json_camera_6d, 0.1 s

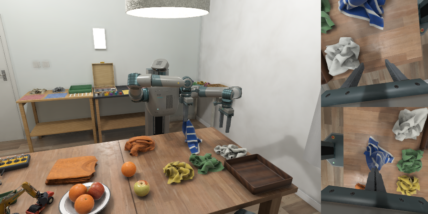R 171 85 1355, 0 95 31, 27 30 -92, 2. L 466 157 1442, 0 95 31, -21 -31 93, 80. Base. Camera 712, 0 -95 -32
{"right": {"position": [0.171, 0.085, 1.355], "rotation": [0.964, -0.083, 0.252, 0.265, 0.302, -0.916], "gripper": 0.002}, "left": {"position": [0.466, 0.157, 1.442], "rotation": [-0.977, 0.068, -0.203, -0.214, -0.308, 0.927], "gripper": 0.080}, "base": [0.000, 0.000, 0.000]}

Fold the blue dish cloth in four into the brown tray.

{"right": {"position": [0.171, 0.071, 1.350], "rotation": [0.964, -0.083, 0.253, 0.266, 0.301, -0.916], "gripper": 0.001}, "left": {"position": [0.466, 0.143, 1.438], "rotation": [-0.977, 0.068, -0.202, -0.214, -0.308, 0.927], "gripper": 0.080}, "base": [0.000, 0.000, 0.000]}
